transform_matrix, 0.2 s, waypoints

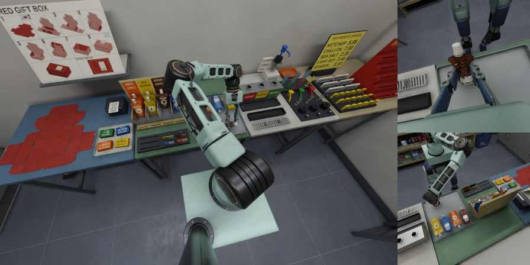R 391 -169 95, -53 0 -85, 0 100 0, 32. Base. Camera -15 122 758, 49 -10 -87, -20 -98 0
matrix: -0.850 0.000 -0.527 0.391 -0.002 1.000 0.002 -0.169 0.527 0.003 -0.850 0.095; gripper: 0.032
base: 0.000 0.000 0.000

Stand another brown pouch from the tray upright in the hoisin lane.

matrix: -0.591 0.005 -0.807 0.423 -0.001 1.000 0.007 -0.170 0.807 0.004 -0.591 0.092; gripper: 0.031
